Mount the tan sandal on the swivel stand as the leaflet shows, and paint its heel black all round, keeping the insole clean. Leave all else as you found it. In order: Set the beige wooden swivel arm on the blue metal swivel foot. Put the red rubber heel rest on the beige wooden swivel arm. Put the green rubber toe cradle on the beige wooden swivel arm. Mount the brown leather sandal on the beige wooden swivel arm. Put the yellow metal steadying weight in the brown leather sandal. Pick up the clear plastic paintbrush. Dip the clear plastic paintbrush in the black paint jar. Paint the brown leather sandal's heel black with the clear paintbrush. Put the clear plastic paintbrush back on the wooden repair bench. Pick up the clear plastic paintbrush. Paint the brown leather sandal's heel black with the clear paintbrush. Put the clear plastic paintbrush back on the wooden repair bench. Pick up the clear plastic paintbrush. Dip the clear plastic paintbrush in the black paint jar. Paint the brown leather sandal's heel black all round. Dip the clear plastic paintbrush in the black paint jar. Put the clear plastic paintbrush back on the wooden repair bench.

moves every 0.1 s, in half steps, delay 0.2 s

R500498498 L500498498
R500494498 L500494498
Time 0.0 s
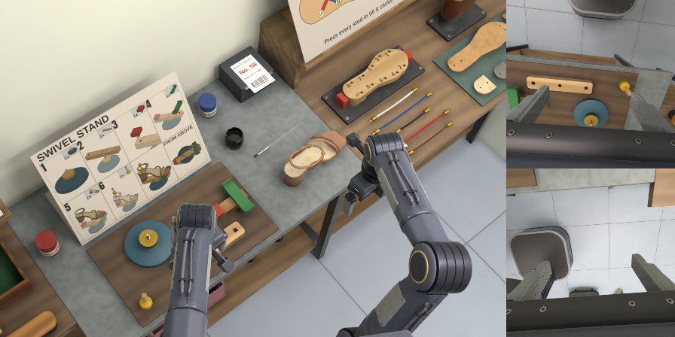C562 R578894440500600500577500564110e593815365 L481893396500600500423500437110e477820318

R499482496e500484500 L499484496e500484500
R499466496e500466500 L499468496e500466500
R499454496e500456500 L499454496e500456500
R500446498e500458500 L500446498e500458500
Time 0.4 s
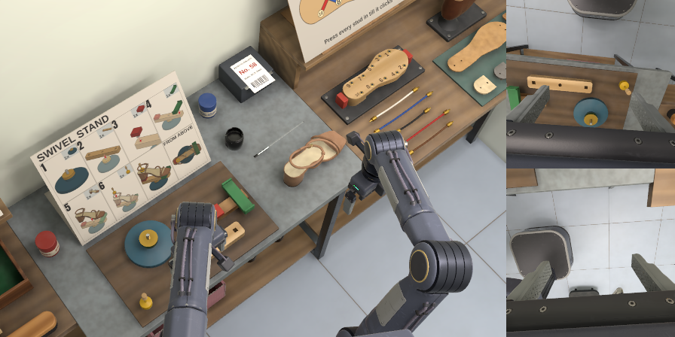C562 R578892440500600500577500564110e593814365 L481891396500600500423500437110e478819318

R500444498e500458498 L500444498e500458500
R499452496e500458500 L502452498e500458500
R499460496e500458502 L501460496e500460500
R500458498e500458502 L499460496e500458500
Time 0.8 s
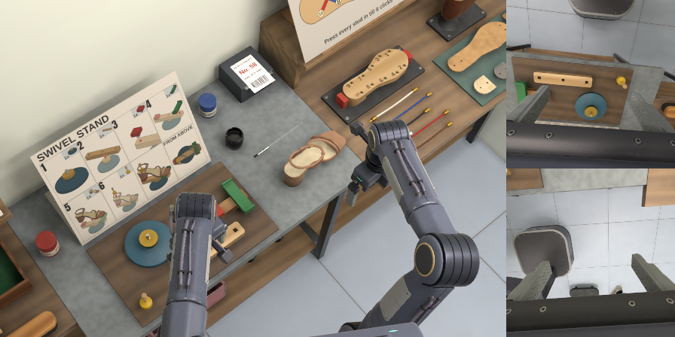C562 R578881440500600500577500564110e593805365 L481880396500600500423500437110e478810318

R500458498e500458502 L497458496e500458500
R499458496e500458500 L499458496e500460500
R501460496e500460500 L500460498e500460502
R499464496e500458502 L500466498e500458502
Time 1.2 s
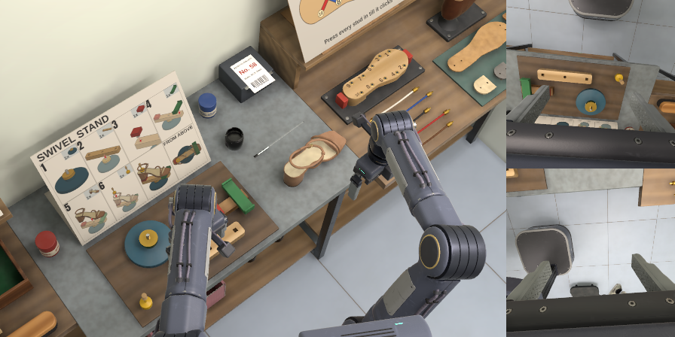C562 R578873440500600500577500564110e593796365 L481871396500600500423500437110e478801318

R500478498e499468504 L499480496e498470502
R500492498
hold
hold
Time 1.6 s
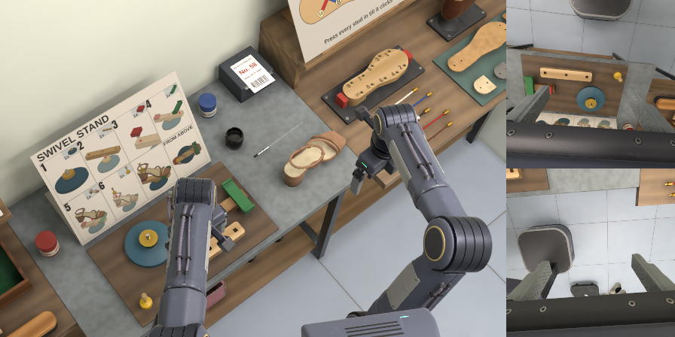C562 R578867440500600500577500564110e593788365 L481866396500600500423500437110e477793318

hold
hold
B504498500
B515494498
B530488496
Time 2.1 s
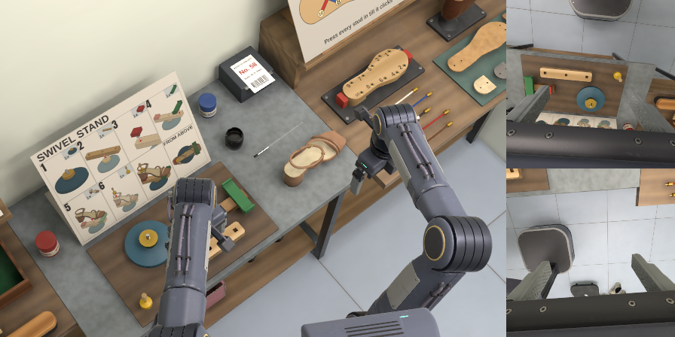C562 R578867440500600500577500564110e593788365 L481866396500600500423500437110e477792318

B541483495
B547481495
B543483495
B534486496
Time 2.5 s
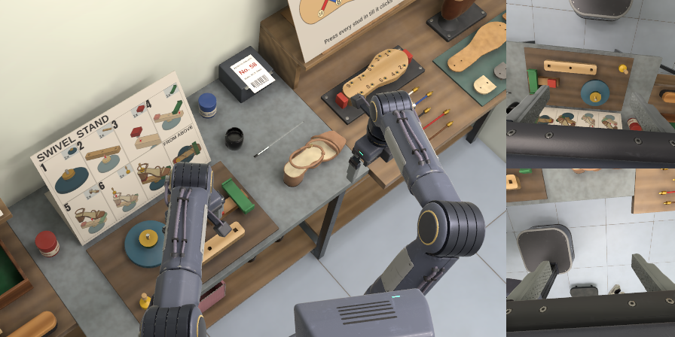C562 R576867450500600500578500563110e590788376 L478866407500600500422500437110e474792330

B518492498
hold
hold
L499498496
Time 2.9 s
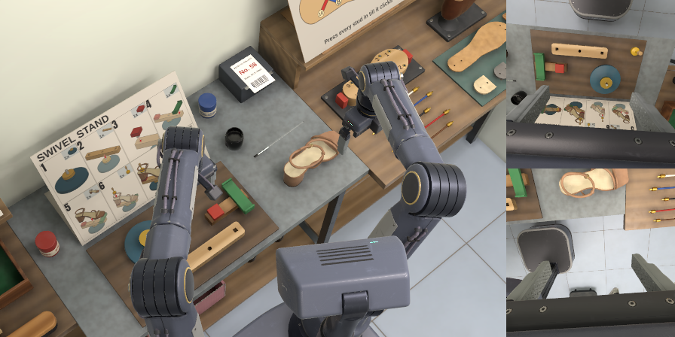C562 R573867466500600500578500562110e587788390 L474866424500600499421500438110e470792345

hold
hold
hold
hold
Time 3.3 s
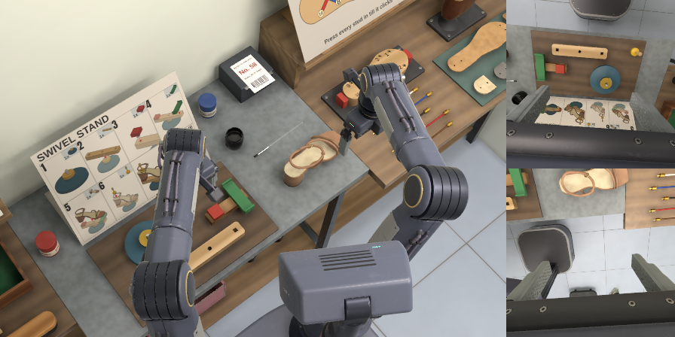C562 R573867465500600500578500562110e587788390 L475866423500600500421500438110e470792346

R492510499500500500460 L502510498500492500460
R481528507500500500460 L504526499500480500460
R466550513500500500460 L508546501500466500460
R456564517 L510558500500456500500
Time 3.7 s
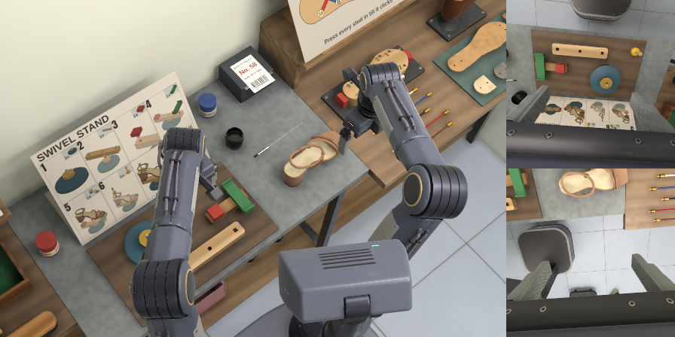C562 R573867465500600500578500562110e587788391 L475866423500600500422500438110e470793346

R446580520502500500460 L510570500500448500465
R439590525502500500466 L512578500502442500500
R439594525 L512578502502442500500
R439592525 L514578502500442500500
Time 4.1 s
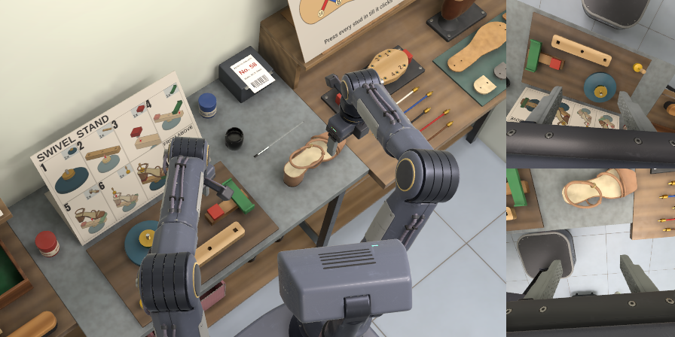C562 R564881469500600500578500562071e584790401 L477879424500600499445499416068e473794350

R445582522 L514574502500444502500
R452570517 L512572500502446502500
R463552512 L512572500502444500500
R475538508 L512576500502440500500
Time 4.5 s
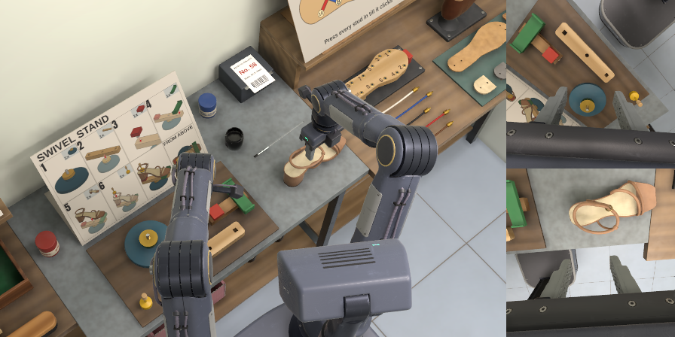C562 R551901475500600500578500562052e578797417 L480896425500600499485499401062e478798357

R488518504 L512578502500442500500
L514580502500442500500
R500496498 L512578502502444500500
L512578500502450500500
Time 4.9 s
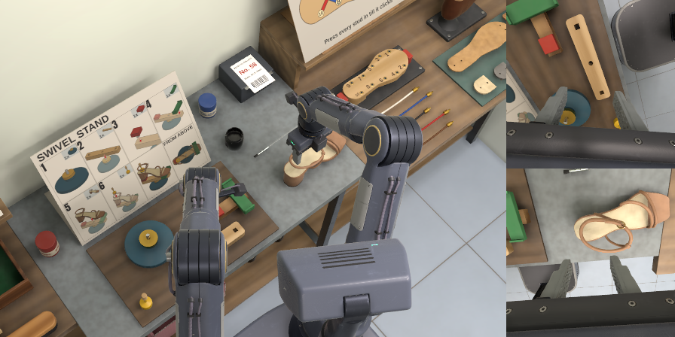C562 R546910478500600500578500562052e574802424 L482912425500600499527499404062e485804365

L508578499502464500500
L504572499500480500500
L500556498500492500500
L502538498
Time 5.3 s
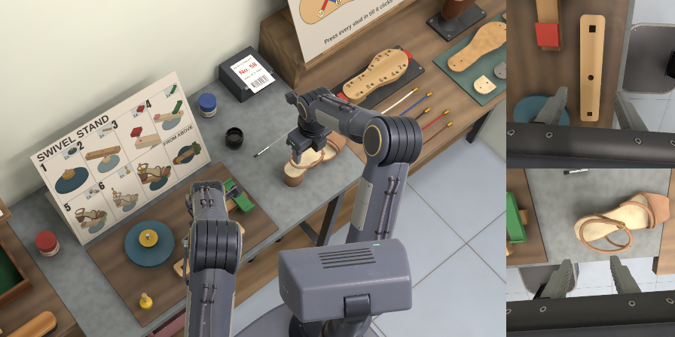C562 R546910478500600500578500562052e574801424 L485930426500600500559500419062e491813373

L500518498
L500504498
hold
hold
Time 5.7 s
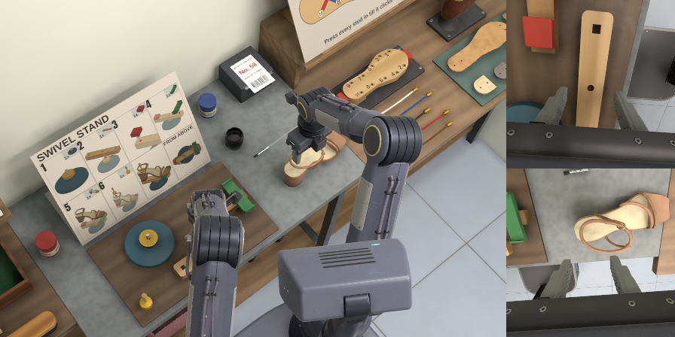C562 R546910478500600500578500562052e574801424 L485939426500600499562500422062e491818378

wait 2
R499496496 L499496496
hold
L499498496
R499498496
hold
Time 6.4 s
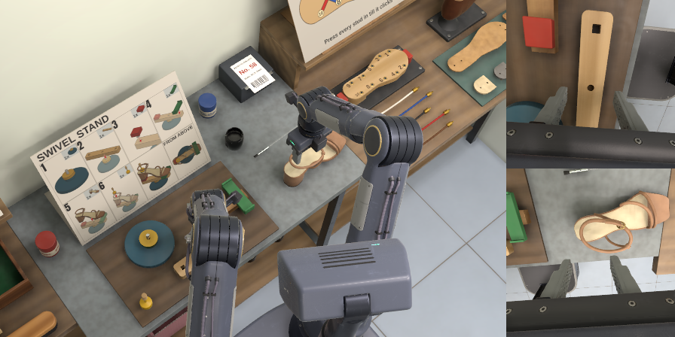C562 R546910478500600500578500562052e574801424 L485938426500600500562500422062e491818378

L500500498
L499510496
L499522496
L500536498
L500544498502500500500
L500536498
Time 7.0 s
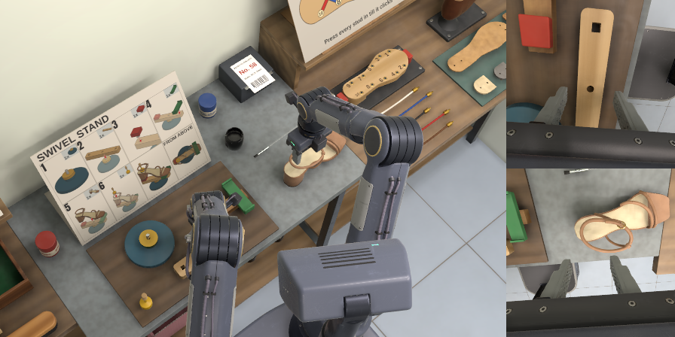C562 R546910477500600500578500562052e574801424 L485940426500600500562500422062e491820379

L499520496502500500460
L500506498500500500460
L499500496500498500460
L500498498
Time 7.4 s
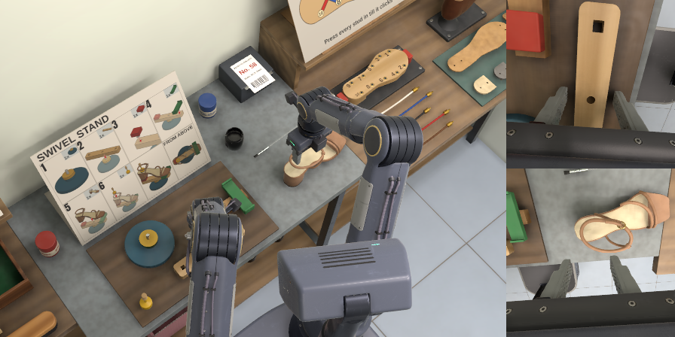C562 R545910477500600500578500562052e574801424 L485948426500600500562500422062e491824382

L500498498500500500460
L500500498500502500460
L500498498
L500488498500500500500
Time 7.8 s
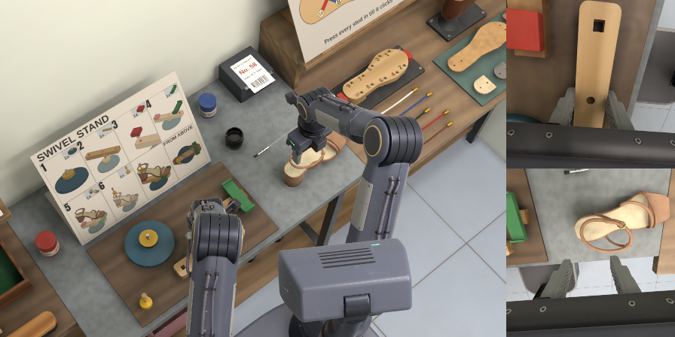C562 R546910477500600500578500562052e574801424 L485948426500600500563500422040e491825382

L498472498
L491450497
L480434499
L458428502500502500500
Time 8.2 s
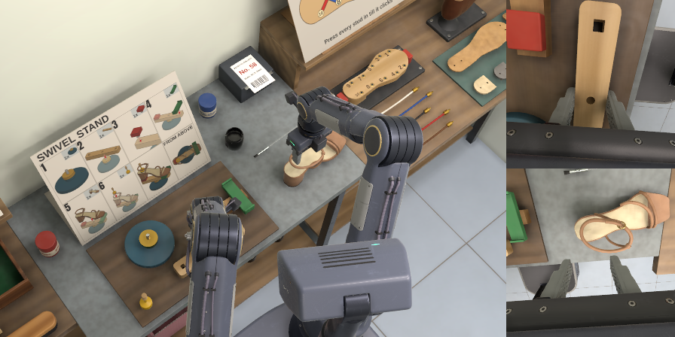C562 R545910477500600500578500562052e574801424 L485946426500600500562500422040e491823381

L438430505500504500500
L424448507500512500500
L422468508500520500500
L418486506500530500500
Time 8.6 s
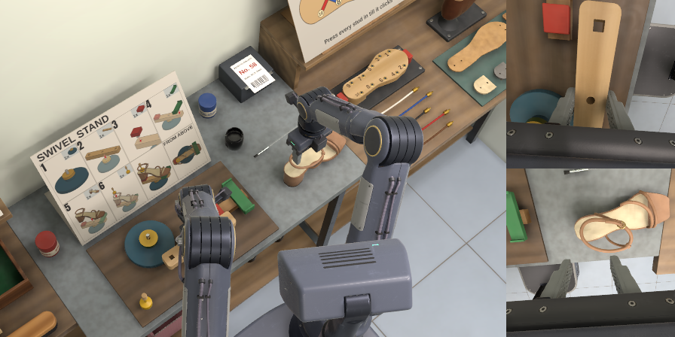C562 R546910477500600500578500562052e574801424 L477932427500600500561500421040e486815375

L414496507500536500500
L414500507500538500500
L418500508502536500500
L440500505502528500500
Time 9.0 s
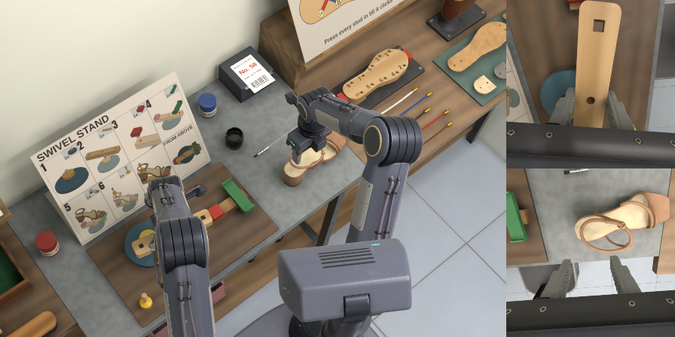C562 R545910477500600500578500562052e574801424 L460928429500600500544500410040e474815374

L462500502500516502500
L482498499500508502500
hold
hold
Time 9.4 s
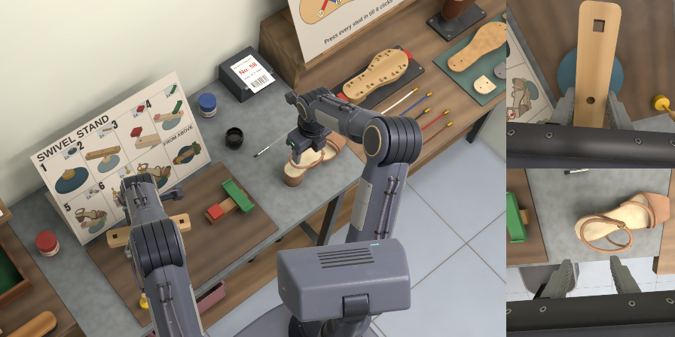C562 R545910477500600500578500562052e574801424 L446929431500600500525500403040e464818374

hold
L500502498
L499506496
L499510496
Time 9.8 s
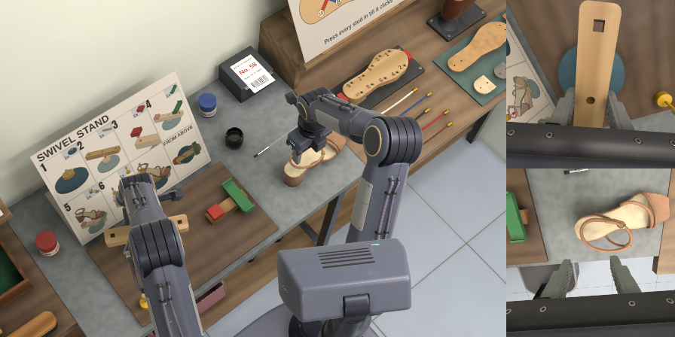C562 R546910477500600500578500562052e574801424 L446929431500600500524500403040e464818374

L499512494
L499516496
L499516496
L500512498
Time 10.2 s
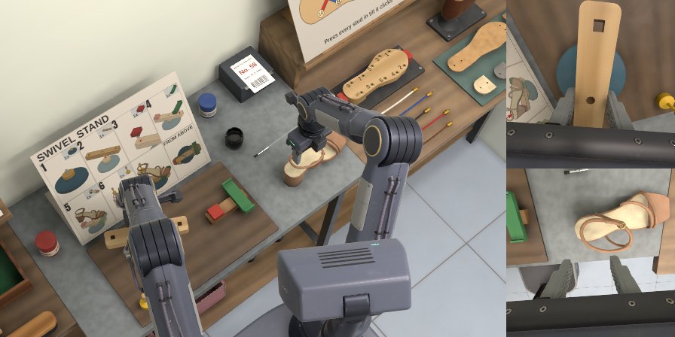C562 R545910477500600500578500562052e574801424 L445931430500600500524500403040e463819375

L500508498
hold
hold
hold
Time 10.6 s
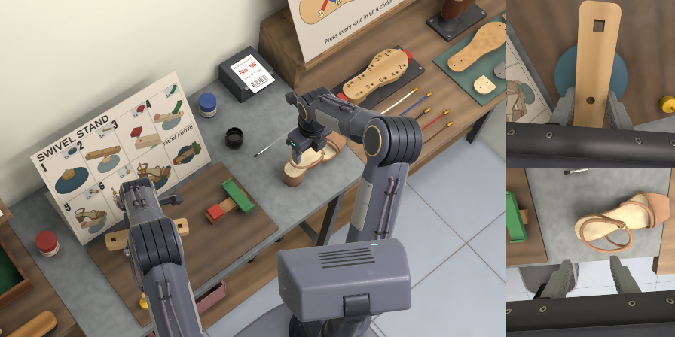C562 R545910477500600500578500562052e574801424 L446934430500600500524500403040e463821376

L499502496
L499508496
L500512498
L500512498500500500522
L500508498
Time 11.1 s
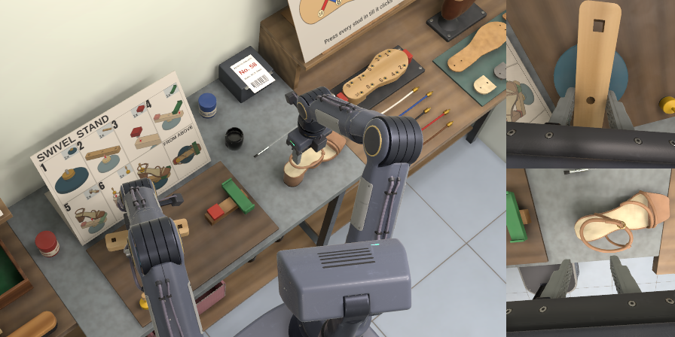C562 R546910477500600500578500562052e574801424 L446935430500600500524500403040e463821376

hold
hold
L499498496
hold
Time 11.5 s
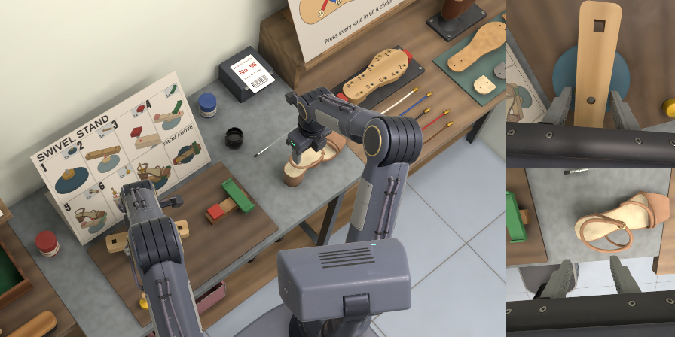C562 R545910477500600500578500562052e574801424 L446937430500600500524500403058e463823377

L500496498
L500484498
L502472498500502500492
L512462502500510500500
L526458510500518500500
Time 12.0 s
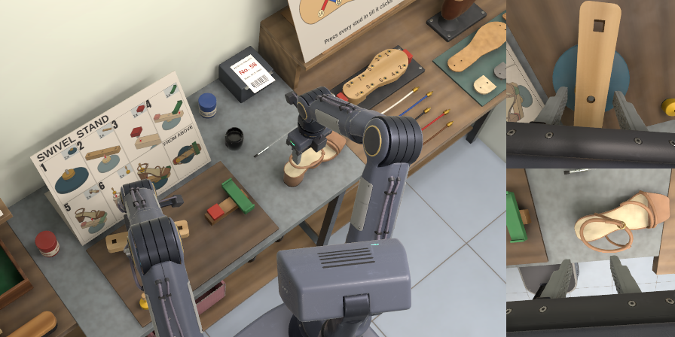C562 R545910477500600500578500562052e574801424 L445936430500600500524500403062e463822377

L541468520500532500500
L556482526500544500500
L567490530500552500500
L574492535500556500500
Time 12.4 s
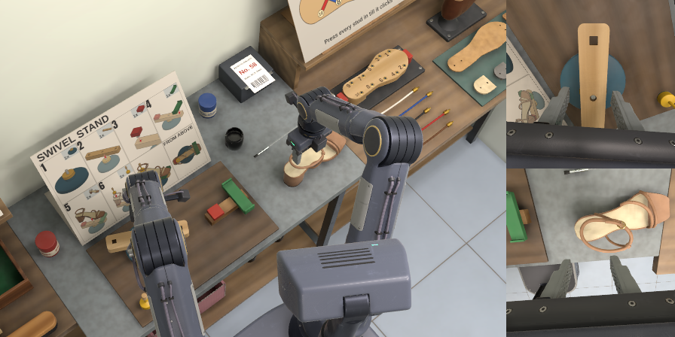C562 R546910477500600500578500562052e574801424 L451928433500600500510500401054e465818375

L576492535500558498500
L574494535500558498500
L574492535502556500500
L570494532500552500500
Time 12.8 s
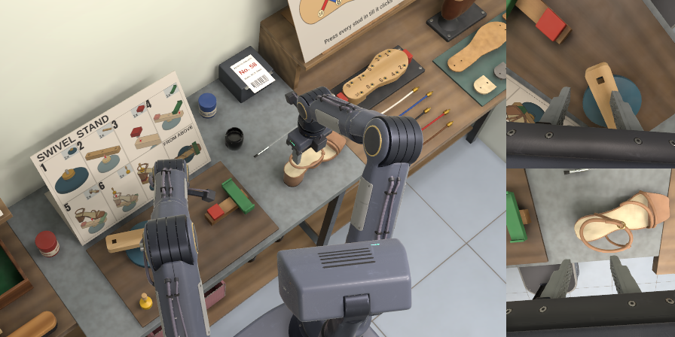C562 R546910477500600500578500562052e574801424 L466927440500600500471500404054e470820378

L567494530500552500500
L561494529500548500500
L548494521502538500500
L532496513502524500500
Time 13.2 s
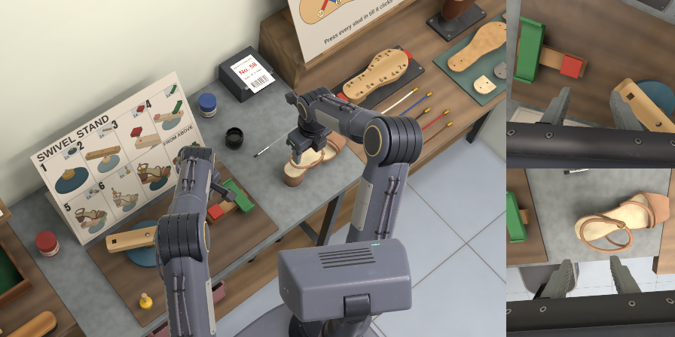C562 R546910477500600500578500562052e574801424 L481926448500600499436500423054e476825382

L517498506500512500500
hold
hold
hold
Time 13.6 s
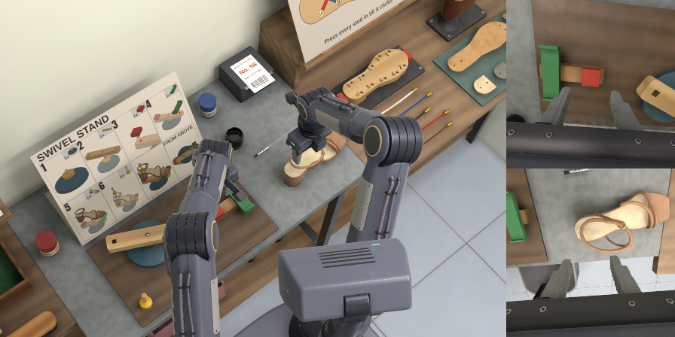C562 R545910477500600500578500562052e574801423 L488925452500600500421500438054e479828384

hold
L499512496
L499528496
L499550494502500500500
L499562496e490536516
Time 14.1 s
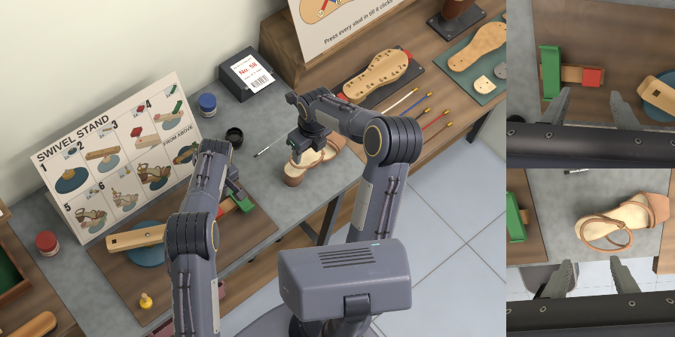C562 R546910477500600500578500562052e574801424 L489926452500600500421500438054e479828384

L499564494e492540517
L499552496
L500534498
L500518498500500500460
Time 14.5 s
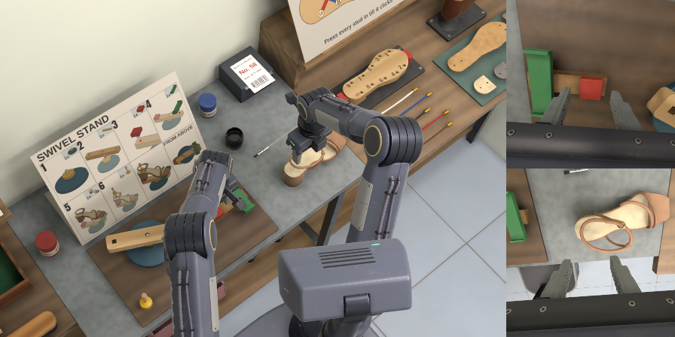C562 R545910477500600500578500562052e574801424 L488939451500600500421500438054e478835387

L500506498500500500460
L499502496500500500460
L500498498
L500498498502500500460
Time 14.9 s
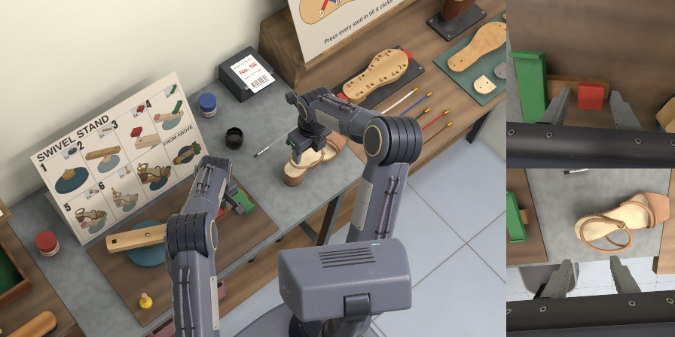C562 R546910477500600500578500562052e574801424 L488944451500600500421500438054e478839388

L500498498502500500466
L499496496
L499490496
L500480498
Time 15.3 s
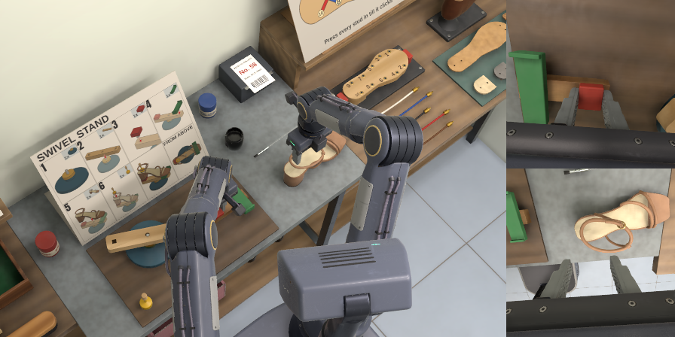C562 R546910477500600500578500562052e574801424 L488944451500600501421501438030e478838388

L497462496
R497498496 L491442491
R482502491 L475426482498502500500
R461510484 L460418474498506500500
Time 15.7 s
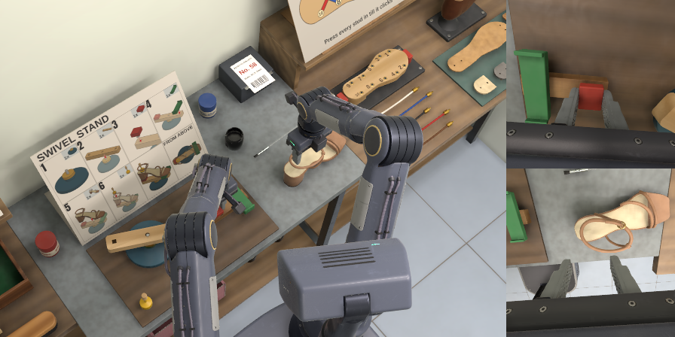C562 R546910477500600500578500562052e574801424 L488940451500600501422501438030e478835387

R433520474 L449434467500518500500
R410528465 L442454462500530500500
R395532459500502500500 L435478459500542498500
R390532456 L436492461500548500500
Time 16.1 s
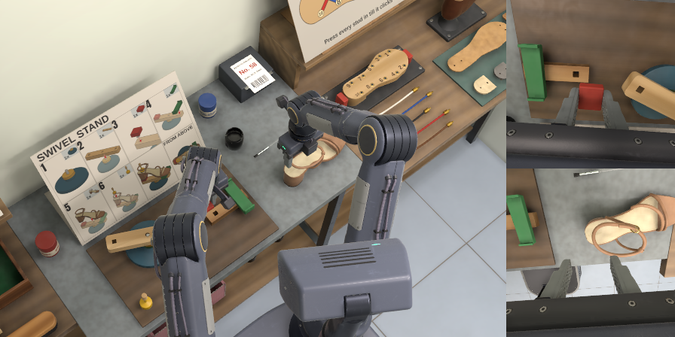C562 R538912475500600500578500562052e570802425 L481925447500600501418500443030e472824380

R391532458 L449500467500540500500
R401530462 L466498477500528500500
R427522471 L484498488
R450514477 L495498495
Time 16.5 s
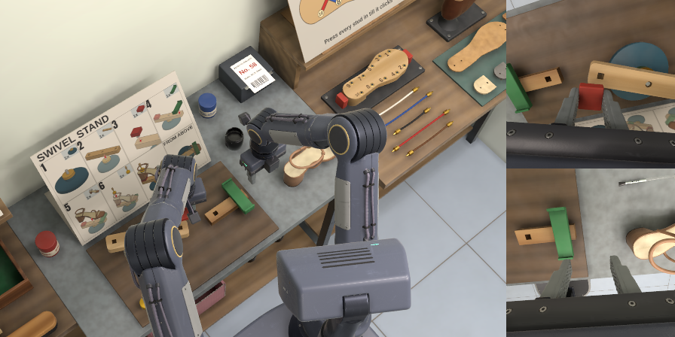C562 R515920466501600500579500561052e556806429 L468922439501600501404501471030e462819374

R474506488500502502500
hold
hold
hold
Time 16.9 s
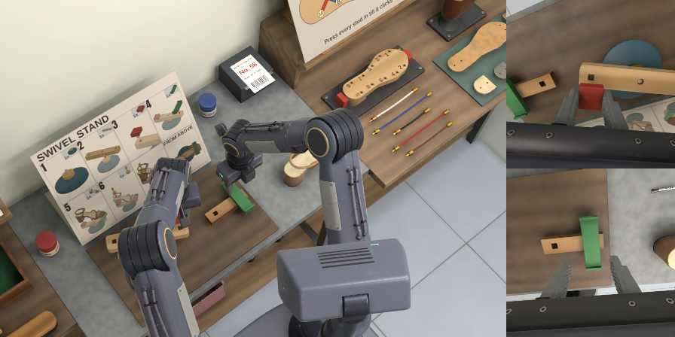C562 R503923462500600500579500561052e548809430 L466922438501600500403501476030e460818373

R500516500 L501504494500502500500
R500536500500498500500 L504510487
R500558502 L504516485498500502500
R502568502 L504516485
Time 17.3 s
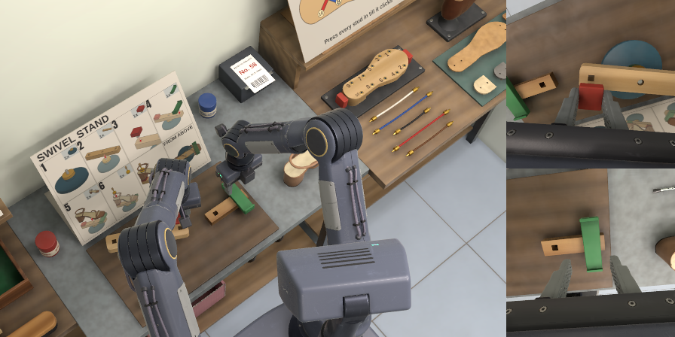C562 R503926462500600500579500561052e547809431 L466923437501600500403501477030e460818373

R502566500e478544530 L502518490
R500552500502498500500e483538523 L501516494
R500534498 L500514498
R500522498500500500460 L500514498
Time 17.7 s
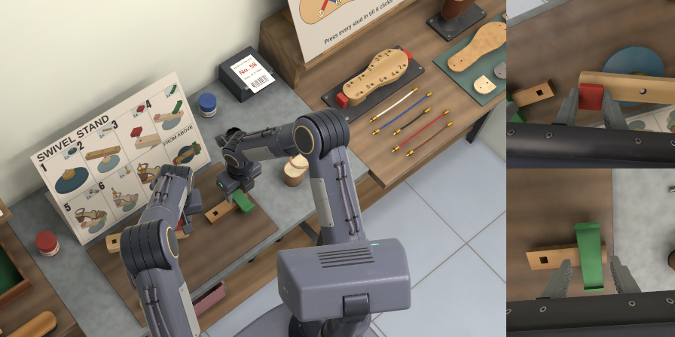C562 R503939463500600500579500561052e543817436 L466927435500600499403500477030e460819374

R500510498500500500460 L500512498
R500502498500500500460 L500508498
R501498496500500500460
R499498496500500500468
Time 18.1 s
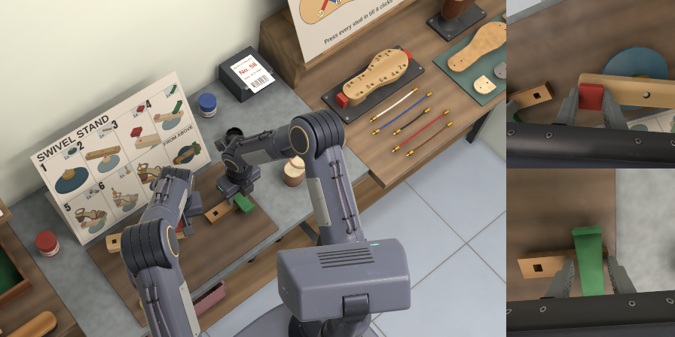C562 R503944463500600500578500562038e541821438 L467930435500600499403500477030e460821375

R500498498
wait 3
L501502496
L499506496
L500508498
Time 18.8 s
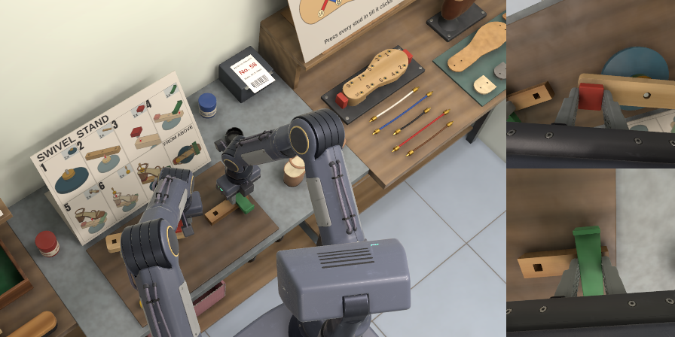C562 R503944463500600500578500562029e541821438 L466930435500600500403500477030e460821375

L500508498500500500524
hold
hold
hold
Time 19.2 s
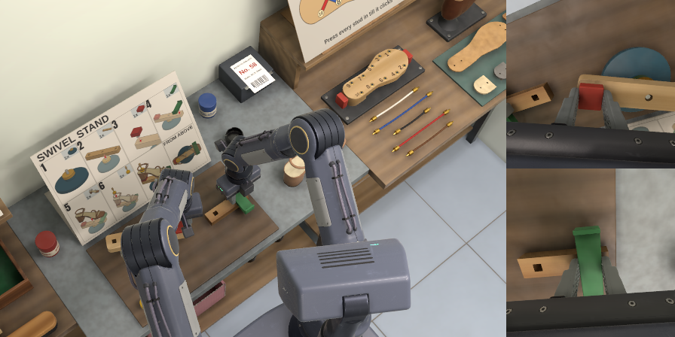C562 R503944463500600500578500562029e541821438 L467932435500600499403500477030e460822376

hold
hold
L500496498
R500492498 L500486498
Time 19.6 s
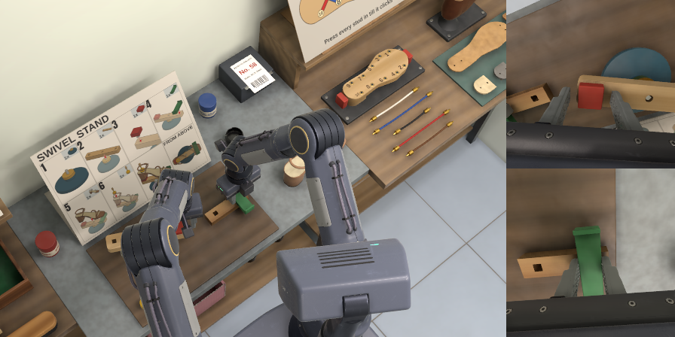C562 R503944463500600500578500562029e541821438 L466932435500600499403499477054e460822376

R500482498 L499472496502500500486
R497468496 L495456482502492500500
R493456493 L487448468500482500500
R480446487 L478454449500468500500
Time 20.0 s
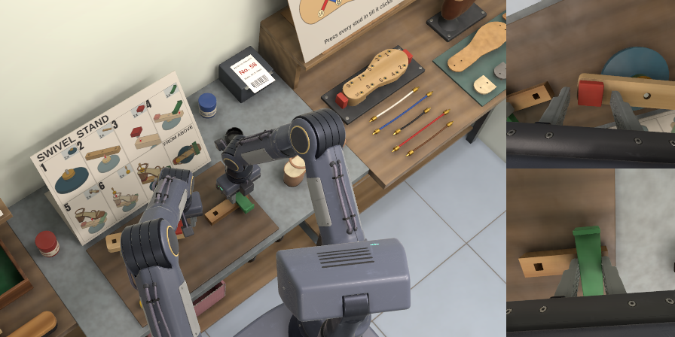C562 R503943463500600500578500562029e541820438 L466931435500600500403500477054e460820375

R465440481 L470462432500456500500
R450434475 L461466417500446500500
R441436470500502500500 L461468413500444500500
R426446463500510500500 L458468409500440500500
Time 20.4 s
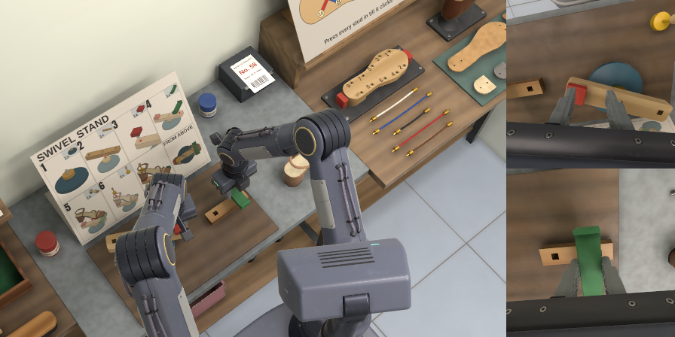C562 R499932461500600500579500562029e542814433 L462920425500600500410500456040e459810366

R413464456500520500500 L460468409498440498500
R393482445500530500500 L460468411498444498500
R380492441500538500500 L463470417500446500500
R378498441500538500500 L464472419500448500500
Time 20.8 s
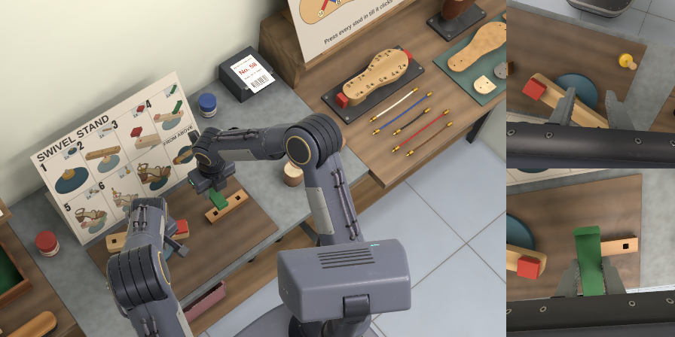C562 R483921454500600500583500556029e536810427 L453913407500600500437500423040e459799352

R384500445500536500500 L464470419498448500500
R395504449502526502500 L463470417498446500500
R406506453502518502500 L463468415500444500500
R415510456 L463468413500442500500
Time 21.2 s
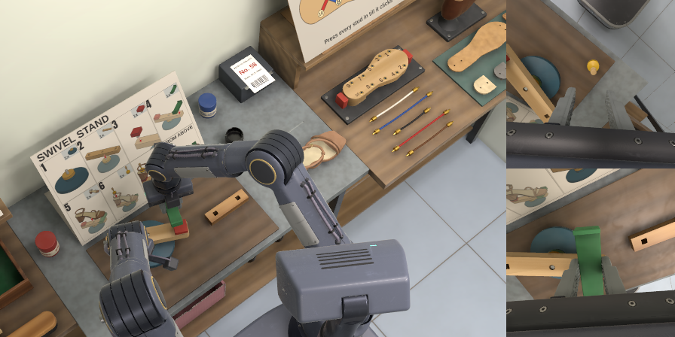C562 R461921444501600500594499534029e517816419 L446908392500600500467501406040e459792337

R426510463 L465472418498448500500
R446508474 L475480441498462500500
R465504483 L487486466498478500500
R485502492 L496492484498490500500
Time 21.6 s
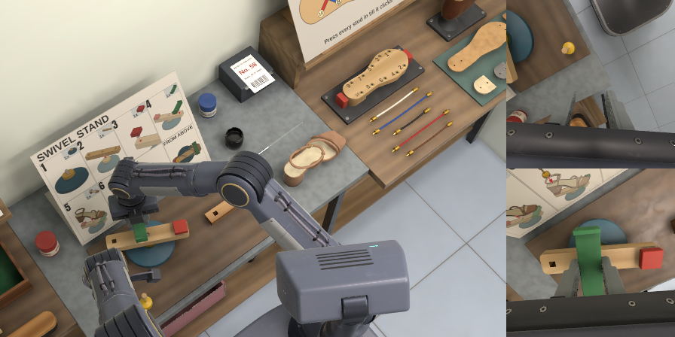C562 R441922434501600500597499524029e504825413 L438902374501600501508501400040e460787320

hold
hold
R502498500 L502500500500500502500
hold
